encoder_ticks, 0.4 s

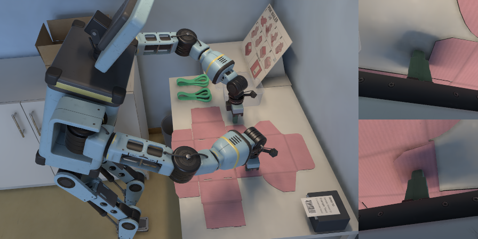R joints 92 10 -81 49 78 -75 32, 613 -76 20, -1 15 -99, 11 -98 -15, 0. L joints 101 29 -104 70 87 -68 50, 580 217 12, 1 -1 -100, 12 -99 1, 0. Torso joints 438. Base. Camera 429 -1000 1172, -7 72 -69, 100 4 -5
3090,2157,1127,2608,2933,1195,2409,0,3200,2382,868,2847,3033,1279,2613,0,438,0,0,2048

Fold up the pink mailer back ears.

3086,2153,1126,2597,2933,1199,2403,0,3197,2360,872,2830,3033,1275,2619,0,438,0,0,2048
